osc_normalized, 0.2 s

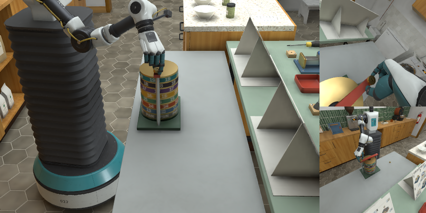R 575 -402 269, -1 0 -100, 58 -82 -1, 19, tips 17 24 124, 15 70 126, 7 45 63, -10 43 56, -22 42 51. Base. Camera 831 -1593 878, -17 83 -54, 98 19 -2

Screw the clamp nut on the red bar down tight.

[-0.003, -0.001, 0.004, -0.005, 0.000, 0.663, 0.61, 0.000, 0.000, 0.000, 0.000, 0.007, 0.000, 0.000, 0.000, 0.007, 0.001, -0.008, 0.007, 0.000, 0.000, 0.000, 0.000, 0.000, 0.000]
